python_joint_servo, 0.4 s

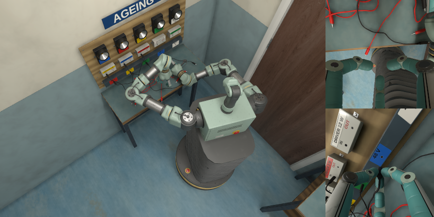R joints 78 -2 -109 85 3 -80 -47, 640 183 909, 91 41 1, 2 -2 -100, 7, tips 0 -11 146, 10 6 146, -10 6 147. L joints 91 52 -71 117 -132 138 -28, 422 257 953, -1 1 -100, 73 -69 -1, 30, tips 0 23 132, 19 -11 132, -20 -11 133. Torso joints 266. Base. Camera -442 448 2298, 44 -8 -89, -25 -97 -3
right.servo_j([1.370, -0.034, -1.909, 1.484, 0.058, -1.404, -0.824])
right.gripper.move(0.007)
right.move_thumb(0.000, -0.011, 0.146)
right.move_index(0.010, 0.006, 0.146)
right.move_middle(-0.010, 0.006, 0.147)
left.servo_j([1.588, 0.903, -1.237, 2.048, -2.311, 2.403, -0.494])
left.gripper.move(0.030)
left.move_thumb(0.000, 0.023, 0.132)
left.move_index(0.019, -0.011, 0.132)
left.move_middle(-0.020, -0.011, 0.133)
torso.move(0.266)
base.move(0.000, 0.000, 0.000)

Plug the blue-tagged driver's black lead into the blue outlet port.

right.servo_j([1.371, -0.100, -1.907, 1.286, 0.041, -1.278, -0.805])
right.gripper.move(0.000)
right.move_thumb(0.000, -0.002, 0.142)
right.move_index(-0.001, -0.001, 0.140)
right.move_middle(0.001, -0.001, 0.140)
left.servo_j([1.404, 0.915, -1.213, 2.094, -2.392, 2.302, -0.435])
left.move_index(0.019, -0.012, 0.132)
torso.move(0.267)
